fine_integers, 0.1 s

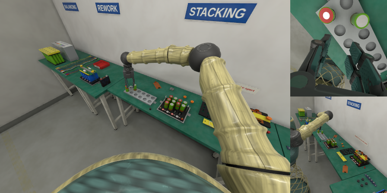R 777 253 127, -1 -1 -100, 24 -97 0, 39. Camera 131 13 644, 70 12 -70, 17 -99 0
77689,25308,12708,31123,3739,-233,3935

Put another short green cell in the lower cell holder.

79184,28872,12205,31221,3734,29,3937
